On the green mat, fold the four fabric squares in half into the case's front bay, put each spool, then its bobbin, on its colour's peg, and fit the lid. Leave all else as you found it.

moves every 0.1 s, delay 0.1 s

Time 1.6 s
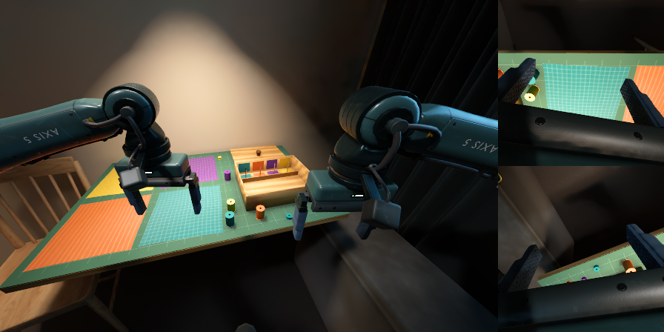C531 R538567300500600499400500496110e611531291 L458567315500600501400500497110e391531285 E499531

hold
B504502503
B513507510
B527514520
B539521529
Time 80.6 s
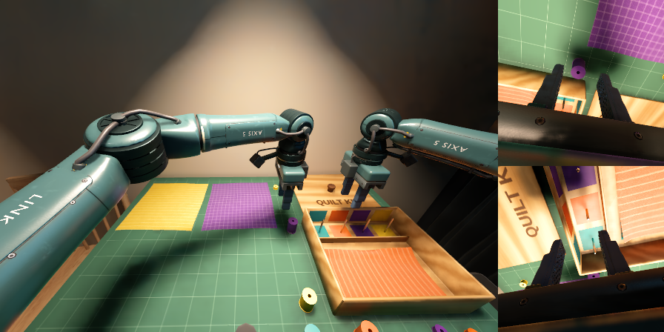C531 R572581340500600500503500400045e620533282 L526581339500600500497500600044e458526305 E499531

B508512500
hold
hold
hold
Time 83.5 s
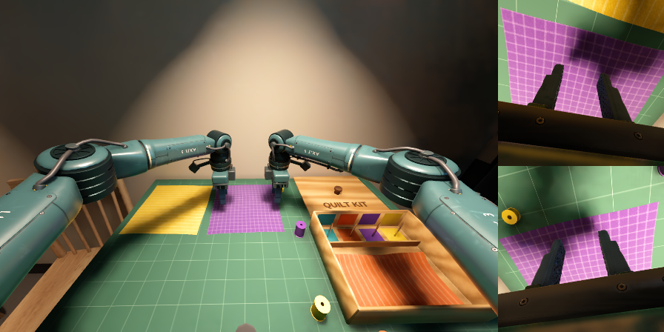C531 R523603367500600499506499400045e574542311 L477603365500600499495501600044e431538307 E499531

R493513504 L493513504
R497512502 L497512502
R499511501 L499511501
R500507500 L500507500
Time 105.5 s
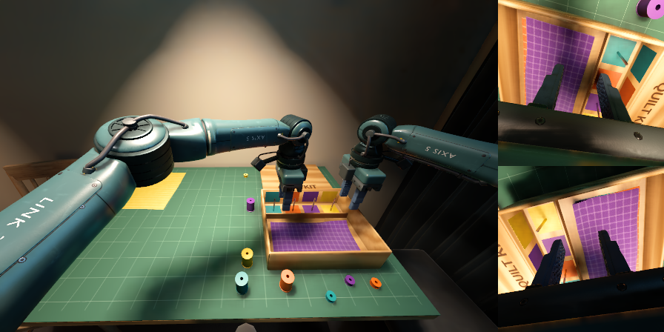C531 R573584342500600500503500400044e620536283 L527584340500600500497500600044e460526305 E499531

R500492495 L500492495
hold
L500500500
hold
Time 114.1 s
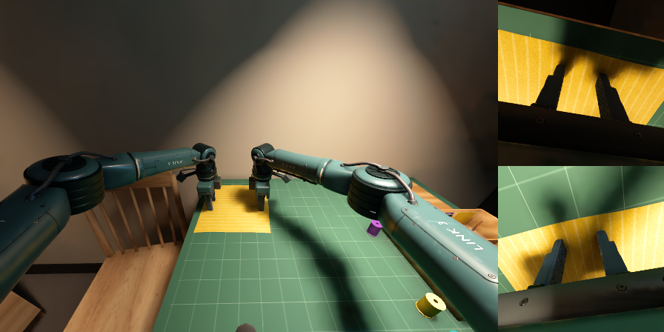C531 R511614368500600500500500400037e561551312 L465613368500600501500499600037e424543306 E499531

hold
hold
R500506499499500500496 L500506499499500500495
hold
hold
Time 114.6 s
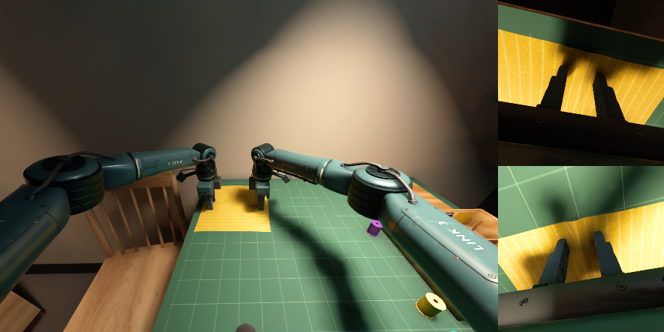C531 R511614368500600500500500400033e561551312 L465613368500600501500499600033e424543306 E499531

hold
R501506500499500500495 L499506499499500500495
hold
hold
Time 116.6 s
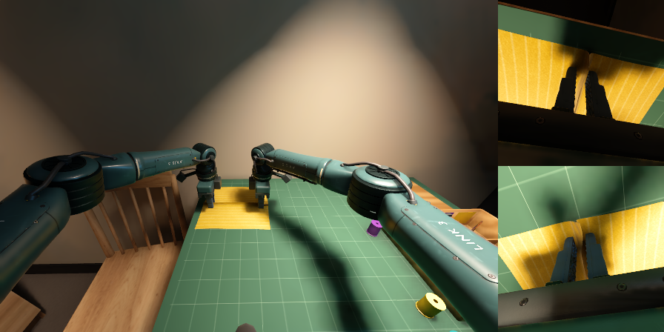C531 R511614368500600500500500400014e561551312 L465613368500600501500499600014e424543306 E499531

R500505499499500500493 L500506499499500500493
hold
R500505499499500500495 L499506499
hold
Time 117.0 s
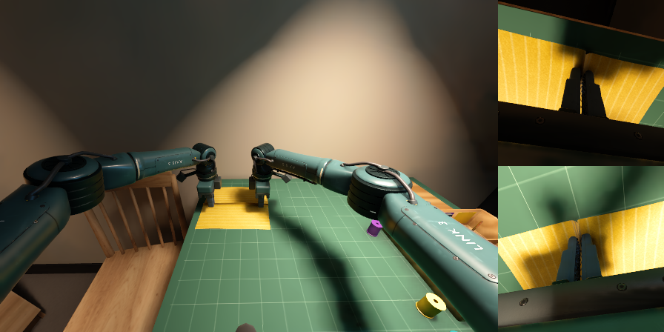C531 R511613368500600500500500400004e561550312 L465613368500600501500499600004e424543306 E499531

L499506499499500500495
hold
hold
hold
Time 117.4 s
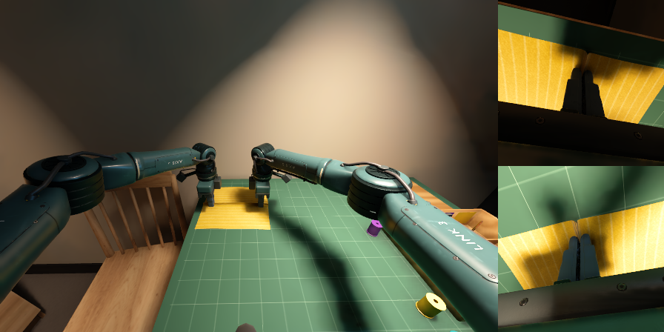C531 R511613368500600500500500400002e561550312 L465613368500600501500499600002e424543306 E499531

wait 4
L499505498
hold
hold
R501502499 L500503499
R501499499 L500500499
R500493499 L499494499
R500486500499499500500 L499487499
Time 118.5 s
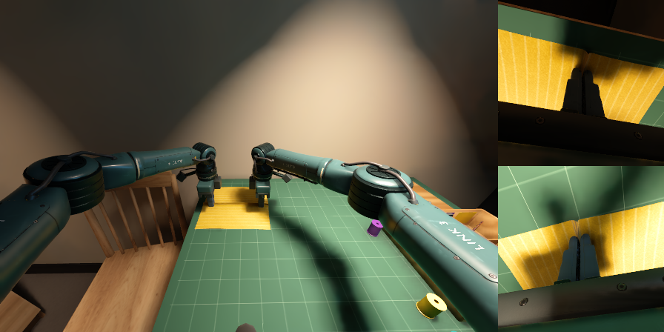C531 R511613367500600499500499400002e561550312 L465612368500600500500500600002e424543306 E499531

R500480500 L500480500
R500477500500499500500 L500477500
R500474500 L500473500
R500471500500499500500 L500471500500501500500
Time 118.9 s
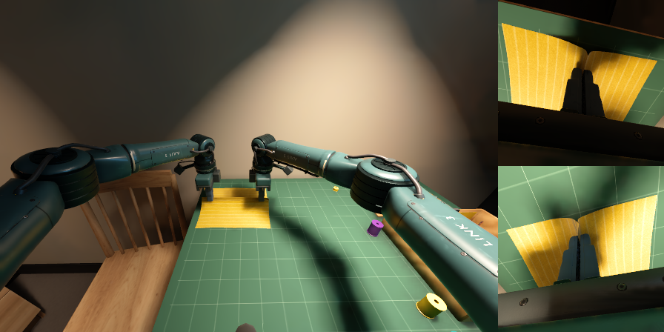C531 R511605367500600499502499400002e562547312 L465605368500600500500500600002e423539305 E499531

R500470500 L500469500
R501468500500499500500 L500469500500501500500
R503467499500498499500 L502467499
R505467496 L504466497500501501500
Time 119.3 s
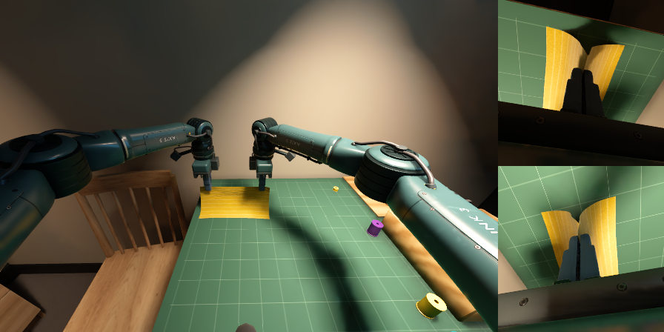C531 R511592367500600499503499400002e562540312 L465592367501600500501500600002e423533305 E499531

R509467492500499500500 L509467492
R513467489500499500500 L513468489500501500500
R517468486500498500500 L517469485500501500500
R520470483500498500500 L520470483500502500500
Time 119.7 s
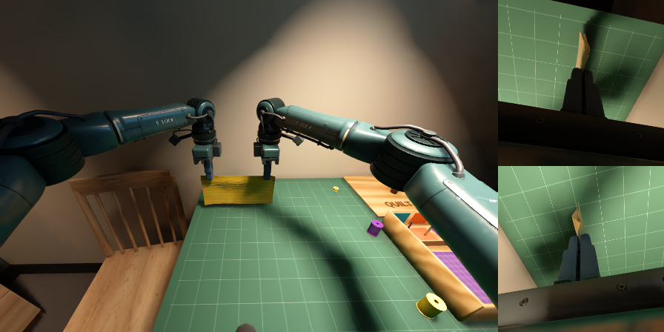C531 R515578363500600500505500400002e567533311 L469578364500600501502499600002e424526304 E499531

R524473480500498500500 L523473480
R526476478 L526475477499501500500
R528479476499498500500e535488487 L528479475499501500500e509483496
R530483474 L530483474
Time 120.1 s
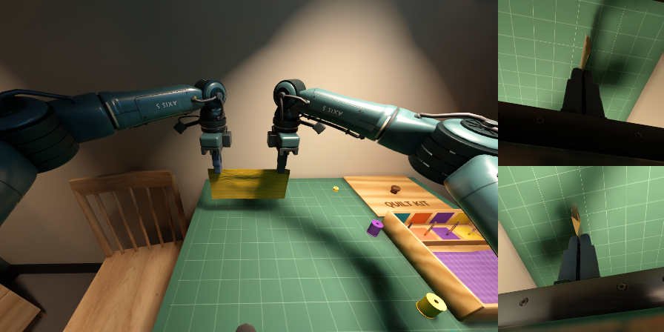C531 R527566354500600500508500400002e583527306 L480566354500600500504500600002e427518302 E499531

R532488472500498500500 L532488472500501500500
R533492472500498500500 L533492471
R534496471 L533496470500501500500
R534499471499498500500 L533498471500501500500
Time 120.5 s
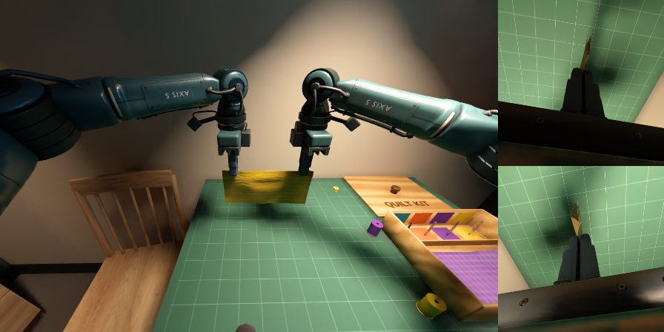C531 R539562344500600500510500401002e595526301 L492562344500600500505500600002e430514301 E499531

R533500471 L533500470500502500500
R533500472 L533500471
R532500472500499499500 L532500472
R531500473500498499500 L531500473499501500500
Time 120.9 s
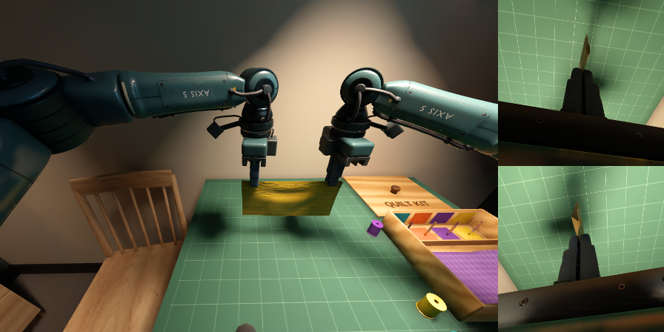C531 R554562331500600500512500401002e613528288 L508562330500600501507499600002e439511301 E499531

R529500475 L529500475
R527500477499499500500 L527500476
R524500479499499500500 L524500478500501499500
R522500481 L521500481
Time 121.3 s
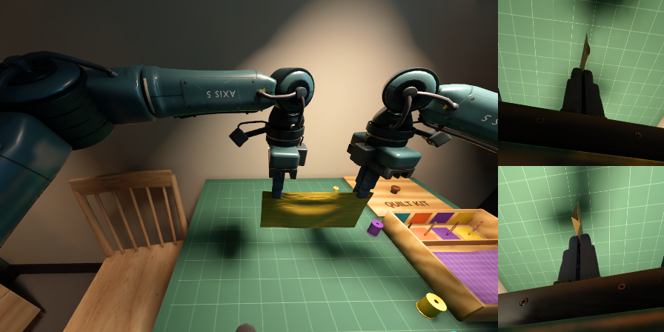C531 R566562321500600500514500401002e623531277 L519562320500600500508500600002e447510301 E499531

R518500484500499500500 L518500485
R515500488 L515500487
R511500492 L510499491
R507500495 L506500494
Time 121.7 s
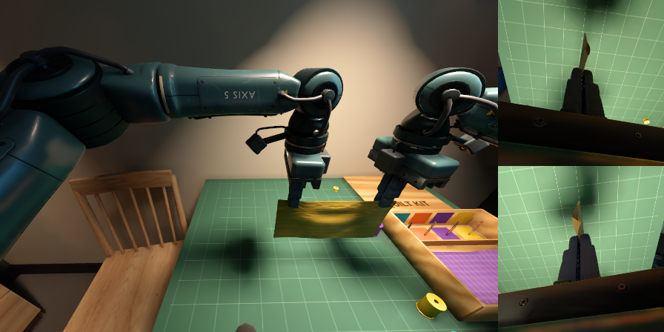C531 R572563316499600500515500401002e627532272 L525562315500600500509500600002e451509300 E499531

R503500497
hold
L500500500
hold
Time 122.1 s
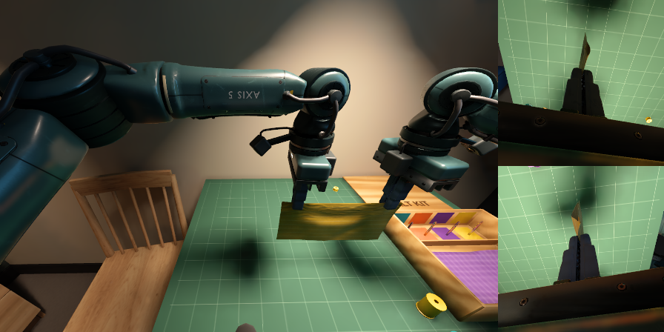C531 R573563315500600500515500401002e628533270 L527562314500600500509500600002e452509300 E499531

hold
B500499500
B499497500
B498494500
L500500500 B497490500
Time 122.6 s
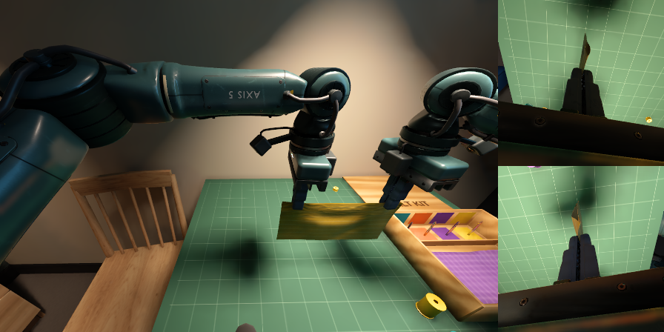C531 R573563315500600500515500401002e628533269 L527562314500600500509500600002e453509300 E499531

B497487500
B496483500
B495480500
B494477500
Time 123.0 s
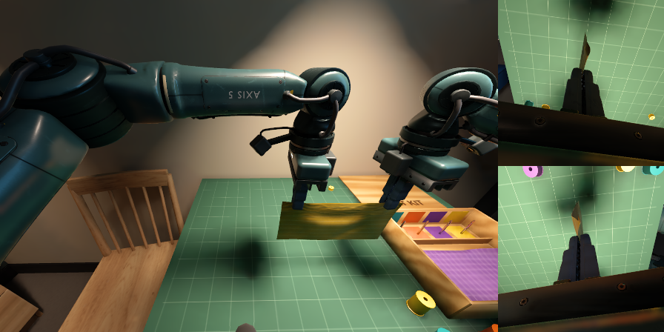C531 R573562315500600500515500401002e628533270 L527562314501600500509500600002e452509300 E499531

B493475499
B493472499
B492469500
B492467500
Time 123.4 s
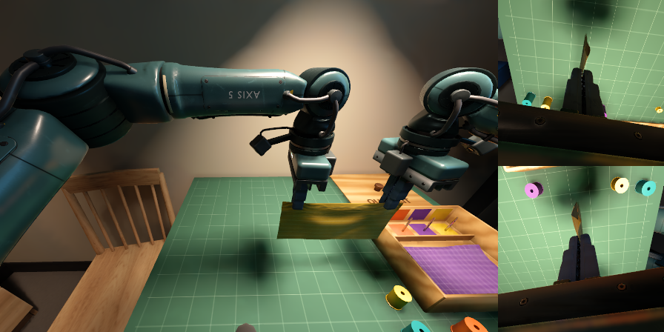C531 R573562315500600500515500401002e630533269 L527562314500600500509500600002e454509300 E499531

B491465500
B491463499
B490461500
B490461500
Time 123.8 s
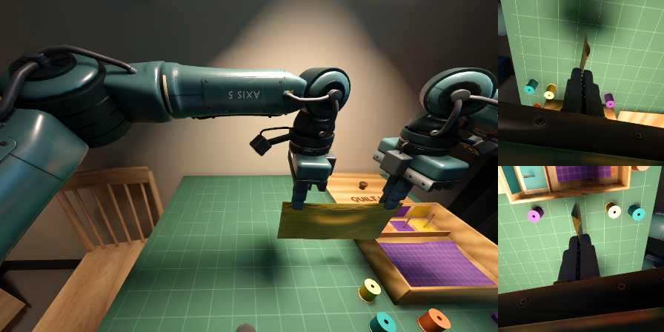C531 R573562315500600500515500401002e628533270 L527562314501600500509500600002e453509300 E499531

B489460500
B489459499
B489459499
B490459499
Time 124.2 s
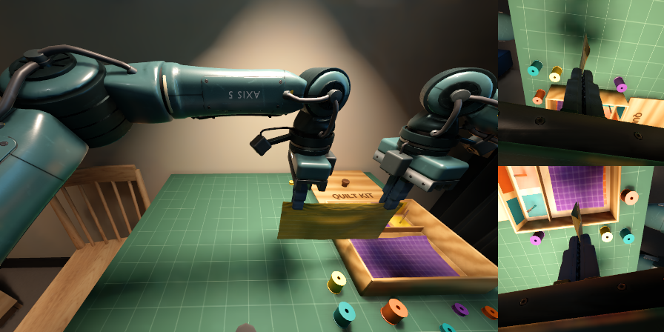C531 R573563315500600500515500401002e628533270 L527562314500600500509500600002e452509300 E499531

B490460500
B490460500
B490461500
B490462500
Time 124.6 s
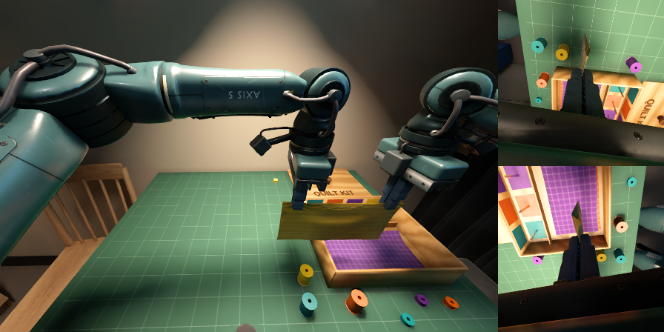C531 R573563315500600500515500401002e628533270 L527562314500600500509500600002e452509300 E499531

B490463500
B491465499
B492468499
B492470500
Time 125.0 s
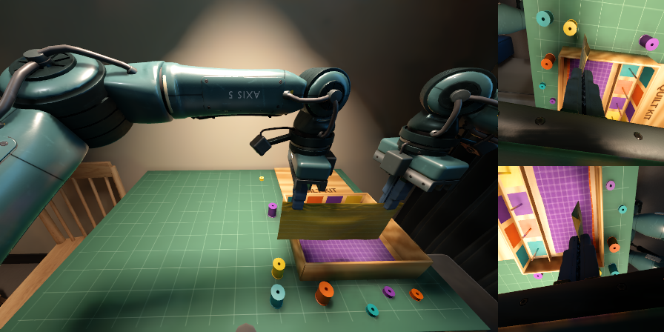C531 R573563315499600500515500401002e629533269 L527562314500600500509500600002e454509300 E499531

B493473500
B494475500
B495478500
B495481500
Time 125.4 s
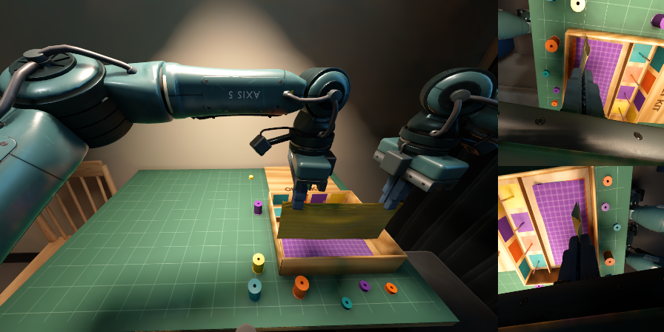C531 R573563315499600500515500401002e629533269 L527562314500600500509500600002e453509300 E499531

B496485499
B496488499
B497491500
B499495501
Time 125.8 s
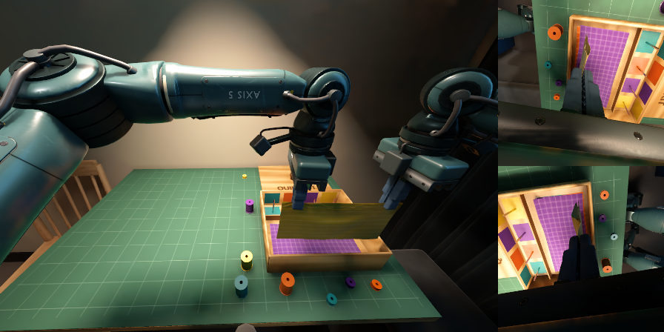C531 R573563315499600500515500401002e628533269 L527562314500600500509500600002e453509300 E499531

hold
hold
hold
hold
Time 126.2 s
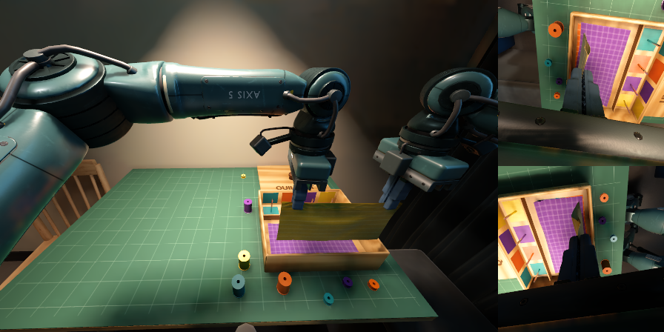C531 R573563315500600500515500401002e628533269 L527562314500600500509500600002e452509300 E499531

hold
hold
hold
hold
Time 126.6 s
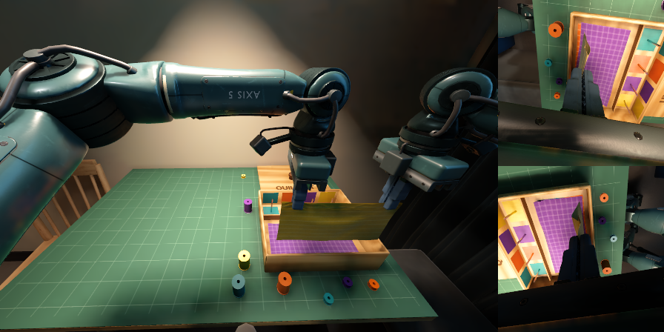C531 R573563315500600500515500401002e628533270 L527562314500600500509500600002e452509300 E499531

hold
L500500500
hold
hold
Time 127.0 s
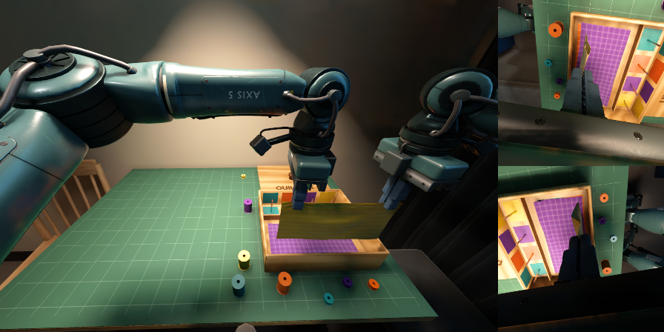C531 R573563315500600500515500401002e628533270 L527562314500600500509500600002e452509300 E499531

hold
R499504499 L499504499
R498508499 L498508499
R498514499500500499500 L498514498
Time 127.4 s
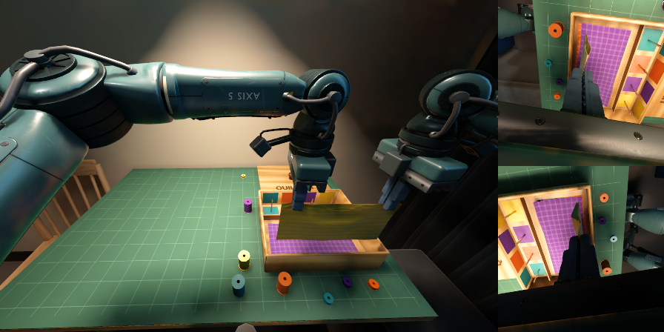C531 R573564315500600500515500401002e628533270 L526564314500600500509500600002e452509300 E499531

R498517499 L498517498
R498521499500499500500 L498521497
R499523499 L499524497
R499523499 L500524498
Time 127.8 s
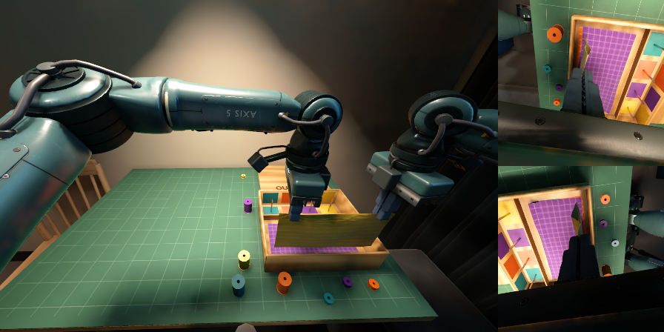C531 R572572314500600500516500401002e629536269 L526572313500600500509500600002e451512302 E499531

R500521500 L500521498
R500517501 L499517499
R500515501 L499514501500499500500
R500512502499501500500 L500513503499498500500
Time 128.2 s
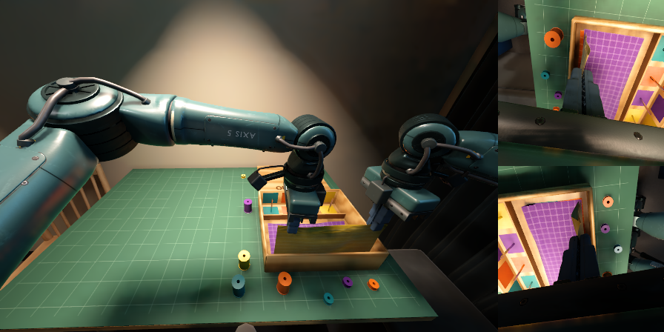C531 R572579315500600500516500401002e629538268 L526579313500600500509500600002e451515303 E499531

R500511504498501500500 L500512504498498500500
R500510506498502500500 L500510506498498500500
R500509508498502500500 L500508508498498500500
R500508510498502500500 L500508509498498500500
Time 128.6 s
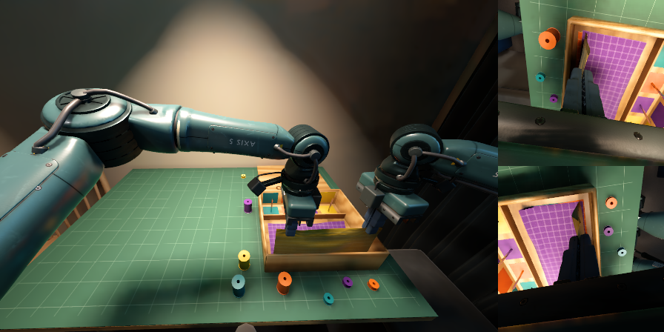C531 R572584316500600497513497401002e629539269 L526584315500600497505503600002e452518304 E499531

R500508511497502499500 L499509511497498500500
R500509512497503499500 L499510512497498500500
R499510512496503500500 L500510512496497501500
R500511513496503500500 L500510513496497501500
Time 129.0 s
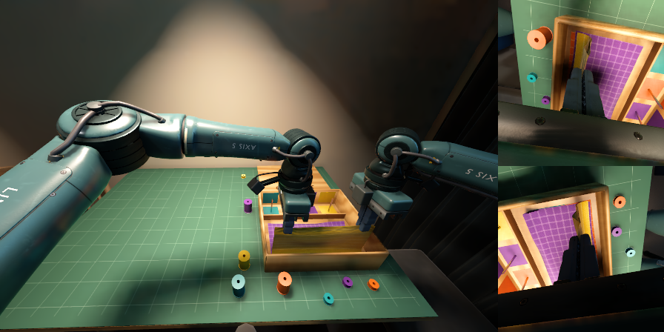C531 R572587321501600493510493401002e627540273 L525587319501600493502507600002e452522305 E499531

R500511513496502500500 L500511513496497500500
R500512514496502499500 L499513514496498500500
R499513514495502499500 L499514515495498500500
R500516516495502500500e489500515 L499515516495499500500
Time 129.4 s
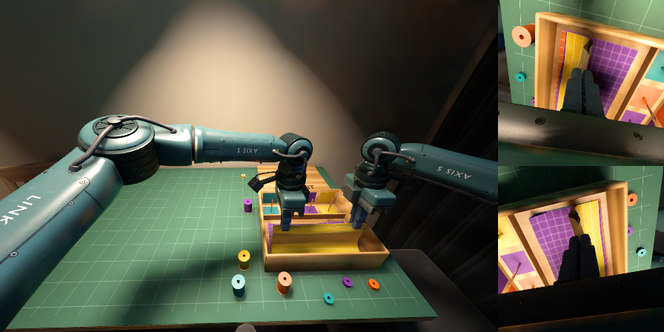C531 R571592327501599487506487401002e623542279 L525592325500599487499513599002e455527306 E499531

R500518518495501500500e488502516 L500517517495499500500
R500518519496501499500 L500519519495499500500
R500520519495501499500 L500520520495499500500
R500518517496501500500 L499518518496499500500
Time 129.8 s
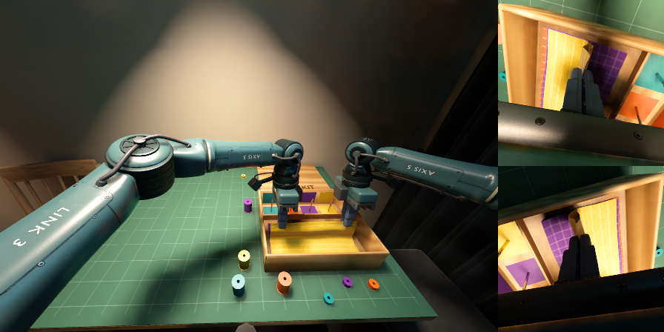C531 R571600335501598478504478403002e616544287 L525600334501598478497522597002e461537307 E499531

R500516515497500500500 L499516515497499500500
R500512512498500500500 L500513512498500500500
R500510510497500500500 L500510510498500500500
R500508507 L500507507498500501500
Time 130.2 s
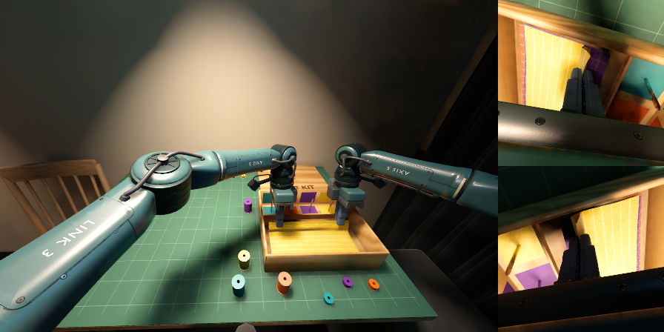C531 R571605340501597475504475403002e612546291 L525605338501597474497526597002e465542306 E499531

R500506505499500499500 L499506505
R500503503 L499503503499500500500
R500501501499500500500
L500500500500500500500
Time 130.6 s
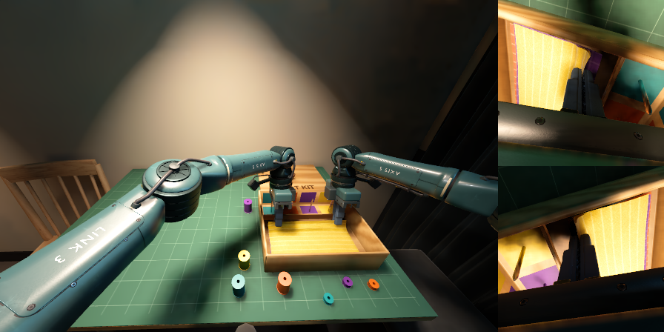C531 R571608342501596473504473404002e610547294 L524607341501596472496528596002e469545305 E499531

R500500500
hold
R500500501500500500518 L500500501500500500518
R500500501501500500500
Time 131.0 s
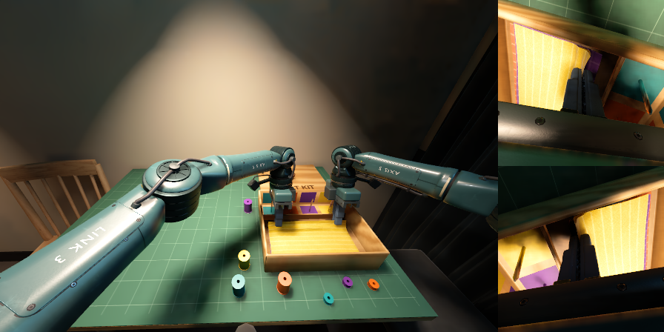C531 R571608342501596472504472404007e609547294 L524607341501596473496527596008e469545305 E499531

R500500501502500500500 L500500501501500500500
R500499502503500500500 L500500502503500500500
R500498504504500500500 L500499504505500500500
R500497505506500500500 L500497504506500500500
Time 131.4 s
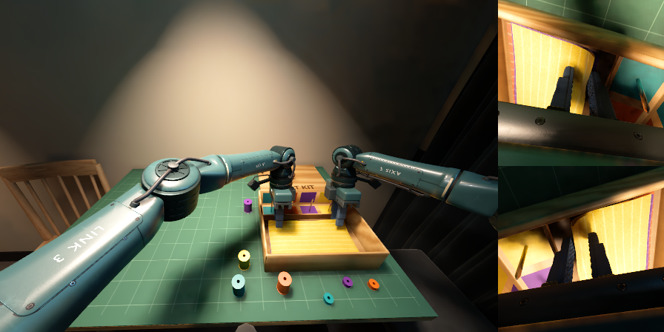C531 R571607343501597476504476403020e610547293 L524607341501597476496524597020e468544305 E499531

R500496504506500500500 L500495504506500500500
R500494503505500500500 L500494504505500500500
R500492504505500500500 L500493504505500500500
R500490503505500500500 L500490503505500500500
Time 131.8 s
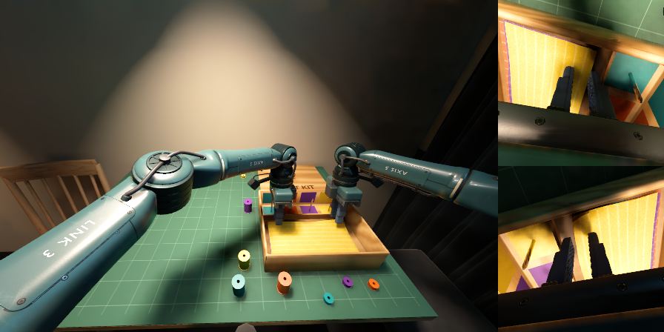C531 R571605345501599483504483402020e612546292 L524605343501599483496517598020e466541306 E499531

R500488502505500500504 L500487502505500500504
R499484500505500500500 L500484500505500500500
R500481500506500501506 L500481499506500500509
R500479498506500501500 L500479499506500500500
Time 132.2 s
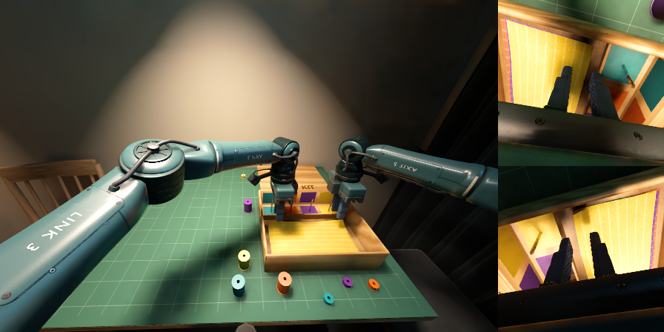C531 R570599345500600492504492400030e615543289 L524599343500600492496508600030e462534306 E499531

R500479498505500500504 L500479498505500500504
R500480497503500500500 L500480497503500500500
R500482495502500500504 L500482495502500500504
R500483493502500500500 L500484493
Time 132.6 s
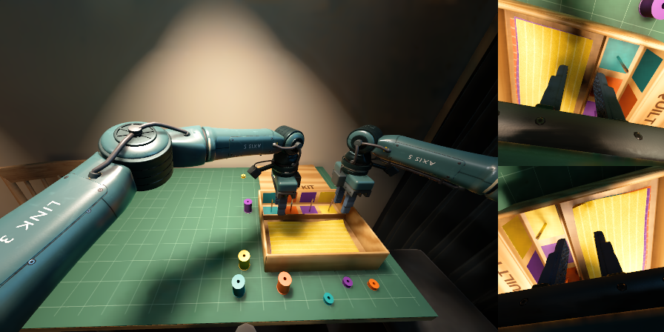C531 R571590344500600497504497400038e617540286 L524590342500600497496503600038e460528305 E499531

R500484491502500500503 L501484491502500500503
R500485489 L500485490
R501486488501500500503 L500486488501500500503
R500488487 L500487486
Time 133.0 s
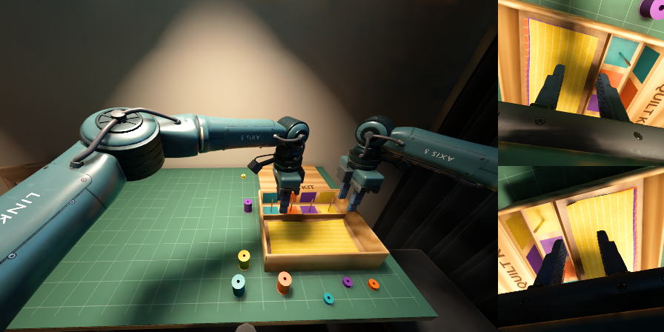C531 R571584339500600500504500400044e620538283 L524584338500600500496500600044e457523305 E499531

R500490488 L501489487
R500494492
L500499498
hold
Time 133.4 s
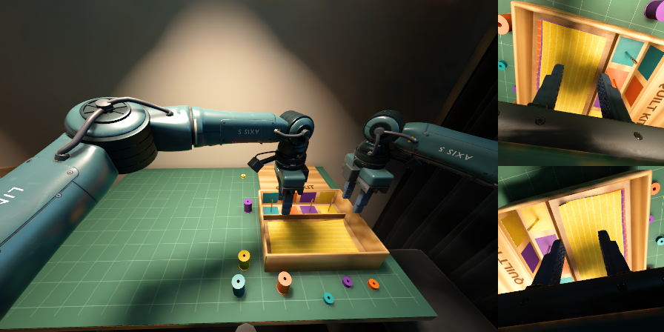C531 R571581336500600500504500400044e621538281 L525581334500600500496501600044e456521304 E499531

hold
R499500500500499500503 L498499500
R497500499 L495499499
R493500497500498500500 L491498498
R490500495500496500500 L487498497
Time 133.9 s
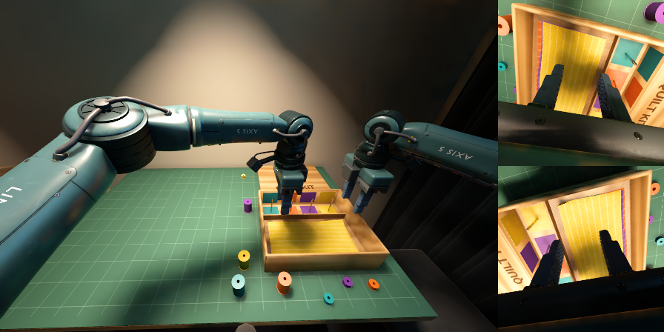C531 R570581336500600500505500400047e621538281 L523581334500600499496501600044e454520304 E499531

R487500493500495500500 L482498497
R484500492500494500500 L478497496
R482500491500493500500e496497505 L474496495
R480500490500492500500e495496506 L470496494
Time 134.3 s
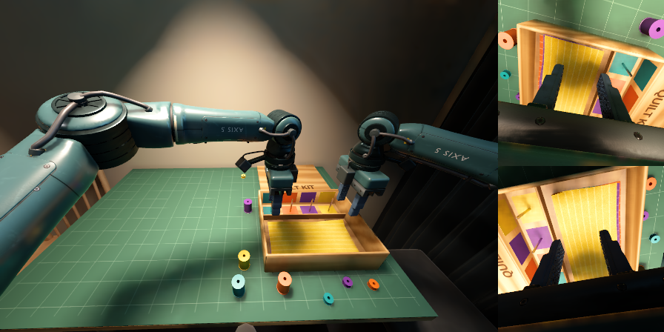C531 R564582333500600500513500401047e620537283 L516580332500600500496500600044e444518304 E499531

R477500489500491500500e494496507 L467496494
R475500488500490500500 L465496493
R473500487500489500500 L463495493
R472499486500489501500 L461495492500500501500
